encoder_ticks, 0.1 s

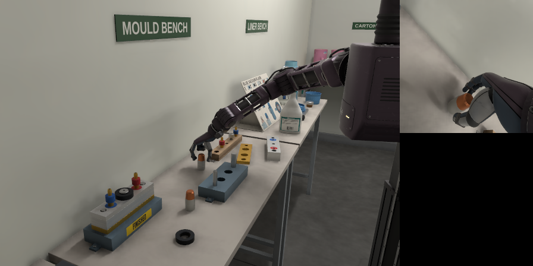R joints 61 59 -92 82 40 -37 63, 543 -348 48, 0 0 -100, 98 -20 0, 44, tips 13 11 104, 20 68 106, 5 67 105, -8 34 55, -18 33 50. Torso joints 756. Base. Camera 365 852 559, 14 -94 -32, -99 -15 0
2744,2722,999,2980,2504,1631,2767,44,13,11,104,20,68,106,5,67,105,-8,34,55,-18,33,50,756,0,0,2048

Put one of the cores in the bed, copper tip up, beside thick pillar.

2743,2722,999,2981,2503,1631,2768,39,13,16,104,20,63,105,5,62,105,-8,34,55,-17,33,50,756,0,0,2048
